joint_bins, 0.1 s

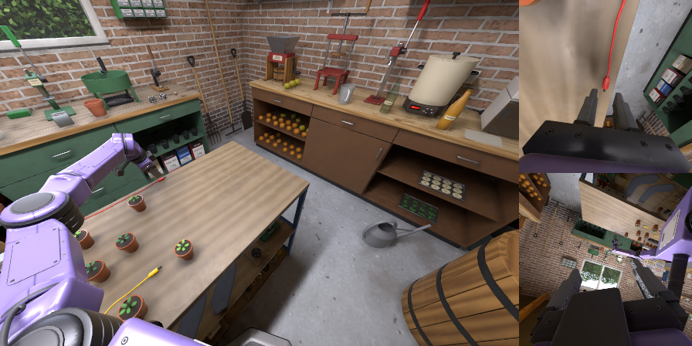R joints 153 83 94 88 98 131 -97, 311 -367 561, 37 78 -51, -89 14 -44, 94. L joints 92 66 79 48 79 76 109, 587 645 66, 33 5 -94, 46 86 21, 30. Torso joints 703. Base. Head 15 42. Camera 131 22 606, 72 19 -67, 26 -97 0

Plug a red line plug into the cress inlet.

128 128 128 128 128 128 128 255 124 125 129 123 132 124 127 80 128 128 128 128 128 128
